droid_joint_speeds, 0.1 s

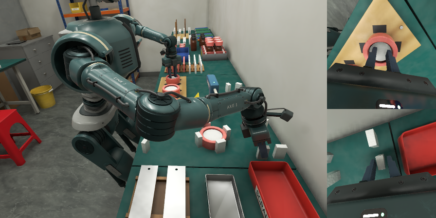R joints 77 41 -91 80 67 -66 -132, 597 -252 38, 33 -3 -94, -7 -100 1, 30. L joints 101 101 -120 133 -105 77 -26, 265 387 54, 1 0 -100, 87 50 1, 25. Torso joints 371. Base. Camera 351 -745 513, -12 84 -52, 99 9 -8

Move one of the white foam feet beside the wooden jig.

[0.00, -0.01, 0.00, -0.02, 0.00, 0.00, -0.01, 0.73, 0.00, 0.00, 0.00, 0.00, 0.00, 0.00, 0.00, 0.77, 0.000, 0.000, 0.000, 0.00]
